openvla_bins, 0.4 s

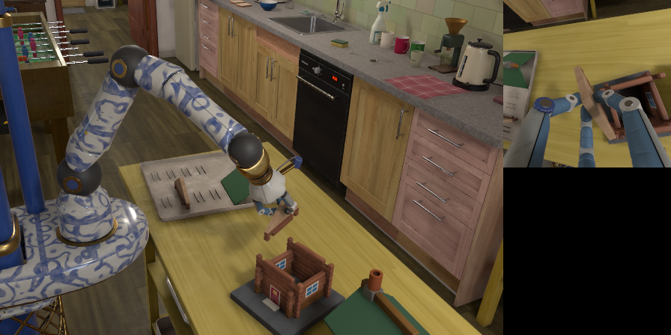R 72 100 1268, 34 55 76, -3 82 -57, 14, tips 0 -14 145, 16 9 146, -12 5 145. Base. Camera 900, 4 -88 -47

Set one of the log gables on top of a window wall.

162 160 68 127 154 143 0 128 128 128 128 128 128 128 128 128 128 128 128
